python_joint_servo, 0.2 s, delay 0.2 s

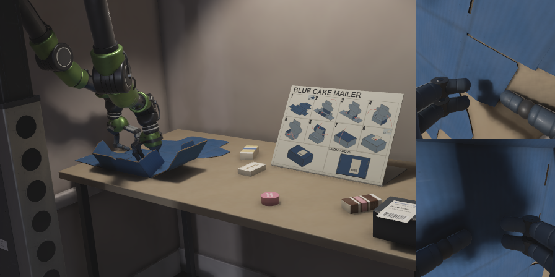R joints -31 9 60 -12 -72 -55, 446 32 793, 7 48 -87, -3 88 48, 32, tips 0 -24 127, 12 25 130, -12 25 130. L joints 6 24 39 -9 -64 -75, 568 219 794, 17 -50 -85, -25 81 -53, 33, tips 0 25 129, 12 -25 130, -12 -25 130. Torso joints 798. Base. Camera -941 -1448 1423, 74 62 -26, 62 -78 -7
right.servo_j([-0.533, 0.164, 1.050, -0.214, -1.258, -0.958])
right.gripper.move(0.032)
right.move_thumb(0.000, -0.024, 0.127)
right.move_index(0.012, 0.025, 0.130)
right.move_middle(-0.012, 0.025, 0.130)
left.servo_j([0.111, 0.415, 0.674, -0.156, -1.113, -1.303])
left.gripper.move(0.033)
left.move_thumb(0.000, 0.025, 0.129)
left.move_index(0.012, -0.025, 0.130)
left.move_middle(-0.012, -0.025, 0.130)
torso.move(0.798)
base.move(0.000, 0.000, 0.000)

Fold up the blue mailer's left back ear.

right.servo_j([-0.525, 0.169, 1.003, -0.200, -1.211, -0.966])
right.gripper.move(0.055)
right.move_thumb(0.000, -0.047, 0.135)
right.move_middle(-0.012, 0.024, 0.130)
left.servo_j([0.088, 0.411, 0.682, -0.154, -1.122, -1.282])
left.gripper.move(0.034)
left.move_thumb(0.000, 0.026, 0.129)
left.move_index(0.012, -0.025, 0.131)
left.move_middle(-0.012, -0.025, 0.131)
torso.move(0.797)
